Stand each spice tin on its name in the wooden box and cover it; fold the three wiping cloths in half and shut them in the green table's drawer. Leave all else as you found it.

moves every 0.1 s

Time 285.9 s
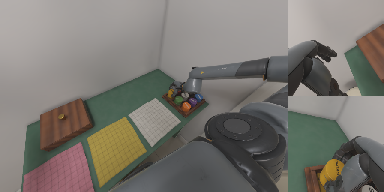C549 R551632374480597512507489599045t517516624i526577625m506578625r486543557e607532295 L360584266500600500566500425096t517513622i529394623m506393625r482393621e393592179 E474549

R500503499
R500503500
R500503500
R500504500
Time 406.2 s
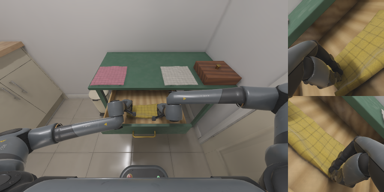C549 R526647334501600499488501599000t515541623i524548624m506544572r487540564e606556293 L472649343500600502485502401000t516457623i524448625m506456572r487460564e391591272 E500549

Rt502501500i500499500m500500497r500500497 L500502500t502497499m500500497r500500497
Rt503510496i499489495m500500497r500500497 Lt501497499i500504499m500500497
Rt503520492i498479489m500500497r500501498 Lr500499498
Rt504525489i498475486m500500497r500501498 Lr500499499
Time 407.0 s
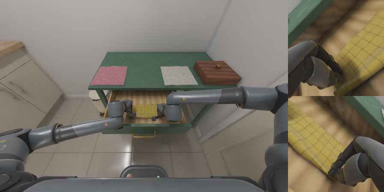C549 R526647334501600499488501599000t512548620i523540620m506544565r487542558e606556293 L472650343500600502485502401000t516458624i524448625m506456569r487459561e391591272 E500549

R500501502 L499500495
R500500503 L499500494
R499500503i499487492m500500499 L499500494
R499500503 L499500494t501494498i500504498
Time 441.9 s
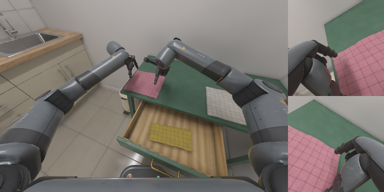C549 R524605382488599506545500589070t517487622i529603624m506544575r487540566e592563303 L477606400513599497474500403071t517513622i529395624m506456575r487459567e417576304 E500549

Re499504500
hold
hold
hold
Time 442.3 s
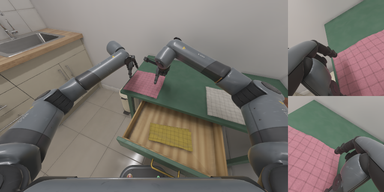C549 R524604382488599506545500589070t517487622i529603624m506544575r487540566e591564303 L477606400513599497475500403071t517513622i529395624m506456575r487459567e417576304 E500549

hold
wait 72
R500502500t500505502i500497501 L500502500t500495502i500504501
R500504500t500507502i500494502m500500499 L500504500
R500507500t500502501i500499501m500499500 L500507500i500504501
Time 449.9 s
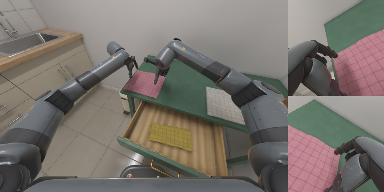C549 R524605382488599506545500589065t517491623i528601625m506544575r487540566e591565304 L477607400513599497474500403066t517510623i529398625m506456575r487459567e417576304 E500549

R501508500t500505501i500495501 L500508500
R501510500t499500500i500501499m500500501 L500510500i500501500
R501511500t500501500 L500511500
R501512500 L500512500
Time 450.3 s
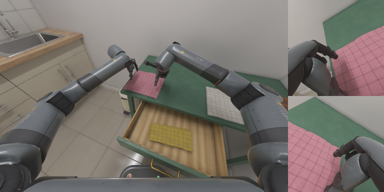C549 R525609382488599506545500589060t517493624i528595627m506544575r487540566e591566303 L477611400513599497474500403063t517508623i528400625m506456575r487459567e417578303 E500549

R501513501 L500512501
R501513501 L500512501
R501512500 L500512500
R500510500 L500511500
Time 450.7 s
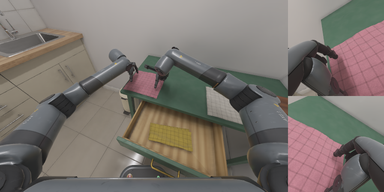C549 R525615383488599506545500589061t517493623i528596627m506544575r487540566e591568302 L477617400513599497475500403063t517508623i528400625m506456575r487459567e418580302 E500549

R500509500 L500509500
R500508500 L500507500
R501505500 L500505500
R500502500
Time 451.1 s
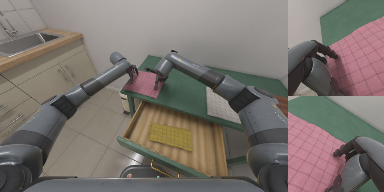C549 R525618383488599506545500589061t517492623i528596627m506544575r487540566e591570302 L477620401513599497475500403063t517508623i528400625m506456575r487459567e418581302 E500549

hold
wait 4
R501500500
hold
hold
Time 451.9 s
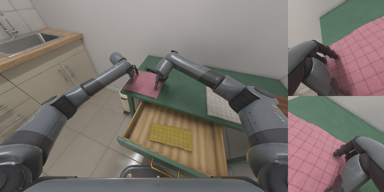C549 R525619383488599506545500589061t517492623i528596627m506544575r487540566e591570302 L477620401513599497475500403063t517508623i528400625m506456575r487459567e418581302 E500549

R500500499
hold
hold
R500501500 L500502500
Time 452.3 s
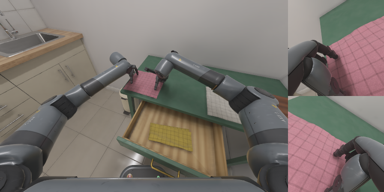C549 R525619383488599506545500589061t517492623i528596627m506544575r487540566e591570302 L477620401513599497475500403063t517508623i528400625m506456575r487459567e418581302 E500549

R500503500 L500503500
R499504500 L501504499
R499503500 L501503499
R499503500 L501503500
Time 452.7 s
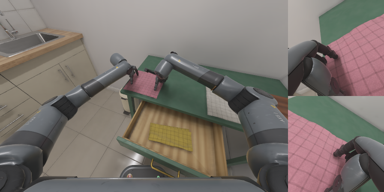C549 R525620383488599506545500589061t517492623i528596627m506544575r487540566e591570302 L478622400513599497475500403063t517508623i528400625m506456575r487459567e418582302 E500549

R500504500 L501503500
R500504500 L501504500
R500505500i501505498 L500505500t500499500
Ri501506497 L500505500
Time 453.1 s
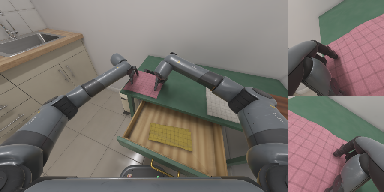C549 R525621383488599507545499589061t517493623i528596626m506544575r487540566e591571303 L478622401513599497474500403063t517508623i528400625m506456575r487459567e419582303 E500549

Ri501506497
R500505501i501506496
Ri501507495
Ri501508495 L500505500
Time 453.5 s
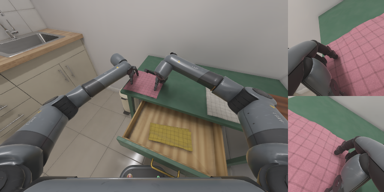C549 R525621383488599506545500589064t517492623i529601623m506544575r487540566e591571303 L478622401513599496474500403064t516508623i528400625m506456575r487459567e419582303 E500549

Ri501504499 L500506500t501498501
Ri500498502
Ri500495503
L500506500
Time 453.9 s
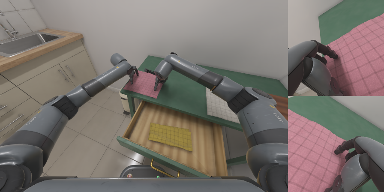C549 R525621383487599506545501589064t517492623i529601624m506544575r487540566e591571303 L478622401513599496474500403063t517508623i528400625m506456575r487459567e419582303 E500549

hold
Ri500498501
R500504500500500500500 L500506500499500500500
R500504500499500500500t500501500
R500505501499500500500i500498501 L500505501499500500500t501498500
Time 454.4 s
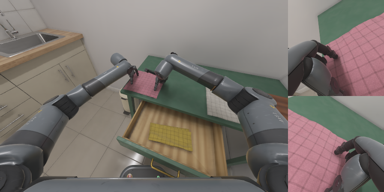C549 R525621383487599505545501589064t517492623i529601625m506544575r487540566e591571303 L478622401513599495474498403063t517507624i529400625m506456575r487459567e419582303 E500549

R499505501499500500500t500502500 L500505501498500500500
Rt500503500i500497501
R500505501t501505501 Li500501501
L501506500
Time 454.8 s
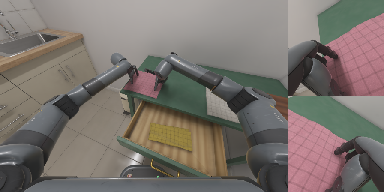C549 R525621383487599506545501589062t517494623i529601625m506544575r487540566e591571303 L478622401513599494474498403062t517506623i528400625m506456575r487459567e420582303 E500549

Li500501500
Ri500497500 Lt499500500
Ri500496500
hold
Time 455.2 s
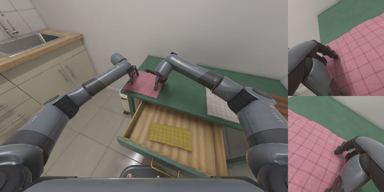C549 R525621383487599505545501589063t517494623i529601624m506544575r487540566e591571303 L478622401513599494474498403062t517507623i528400625m506456575r487459567e420582303 E500549

L500506500
Lt500499500
Ri500495502 Lt500498500
R500505500499500500500 Lt500496500
Li500502501
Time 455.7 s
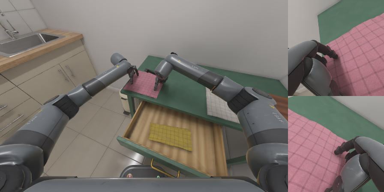C549 R525621383487599505545501589062t517494623i529601625m506544575r487540566e591571303 L478622401513599494474498403062t517506623i529399625m506456575r487459567e420582303 E500549

Ri499494501 Lt500496501
R500506501
hold
hold
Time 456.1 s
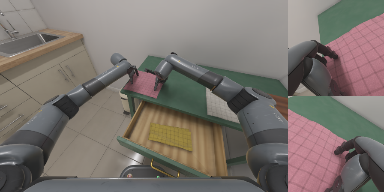C549 R525621384487599505545501589062t517494623i529601624m506544575r487540566e591571303 L478622401513599495474498403060t517505623i528400625m506456575r487459567e420582303 E500549

L501507500500500501500i500502500
Ri499494502
Ri499493502
L500507501
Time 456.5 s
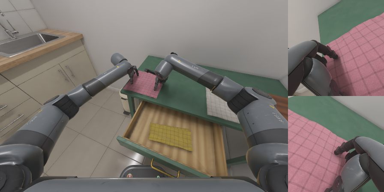C549 R525621384487599505545501589062t517494623i528600625m506544575r487540566e591571303 L478622401513599495475498403061t517505623i528400625m506456575r487459567e420582303 E500549

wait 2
Rt500507502i499494501 L500506500t500494502i499505500
Rt500511501i499491500 Lt500490501i499509500
Rt500513500i499488500 Lt500488500i499513500
R500505501t500502500i499491500 Lt501492500i499513500
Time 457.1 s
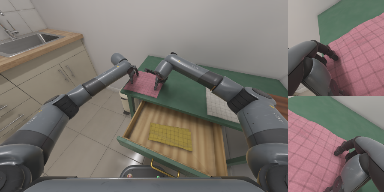C549 R525621384487599505545501589055t517499623i528597624m506544575r487540566e591571303 L478622401513599495474498403052t516500624i528406624m506456575r487459567e420582303 E500549

Rt501516501i499482502m500500498r500500499 Lt501486501i499518501m500500499r500500499
R500506500t502535498i497465498m500500497r500500497 Lt502467498i497535496m500500497r500500497
Rt503549492i496452492 L499507500499500500500t503453493i496546490
R501507500499500499500t503543491i497458490m500500497r500500497 Lt503455489i496540487m500500497r500500497
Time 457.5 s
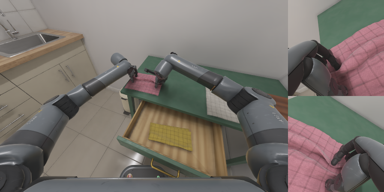C549 R524621383487599505545502589004t518531622i525558621m506544573r487540564e591571304 L478622401513599494474498403007t518474623i524446619m506456572r487459564e420582304 E500549

Rt503540485i497469486m500500497r500500497 Lt503462488i498521491m500500497r500500497
R502503503t501517493i499487495m500500497r500500497 L502506503t502484495i500506500m500500497r500500497
R503504501t501510497i500494499m500500497r500500497 Lt501493499i500500503m500500497r500500497
Rt500503500i500500501m500500497r500500497 Lt500500501i500494505m500500497r500500497
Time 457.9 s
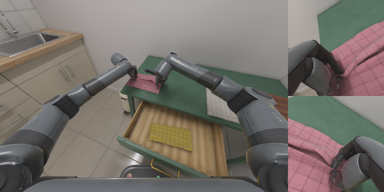C549 R525621383487599505545501589000t518539620i524553620m506544569r487540560e591571303 L478622401513599494474498403000t517464621i524449619m506456568r487459561e420582303 E500549

Rt499499501i500503502m500500497 Lm500500497
R502505501t499498502i500504503m500500497r500501497 L500506501t500502501i500495503m500500497r500499497
R502506501t499496502i500504502m500500497 Lt500503502
Ri500504502r500502500 Lt500504502i500496502m500500499r500499500
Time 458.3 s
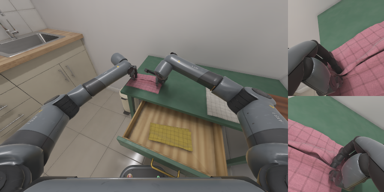C549 R525621383487599505545501589000t519539621i524556622m506544565r487541557e591571303 L478622401513599495474498403000t517464622i524445623m506456565r487458557e420582304 E500549

Rt498495502m500500501r500501502 Lm500500502r500500502
Rt498495502i500504502m500500503r500500503 Lm500500504r500500503
R501506501t498494502m500500504r500499503 L499507500t500504501m500500504r500501504
Ri500504502m500500504r500499503 Lm500500504
